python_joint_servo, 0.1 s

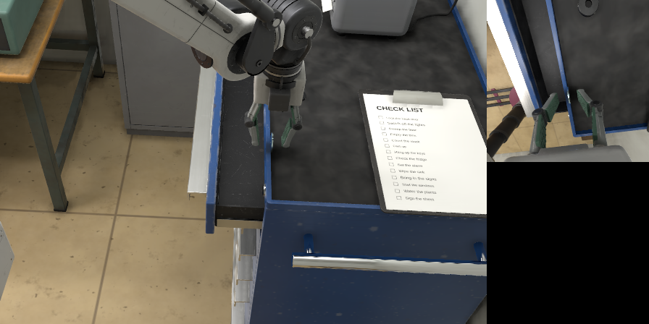R joints -36 36 134 0 90 -54, 561 388 989, 0 0 -100, 100 0 0, 40. Torso joints 390. Camera 477 -329 1708, 4 67 -74, 100 1 6
arm.servo_j([-0.629, 0.627, 2.345, 0.004, 1.572, -0.937])
arm.gripper.move(0.040)
torso.move(0.390)

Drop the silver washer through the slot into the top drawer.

arm.servo_j([-0.629, 0.630, 2.344, 0.003, 1.569, -0.938])
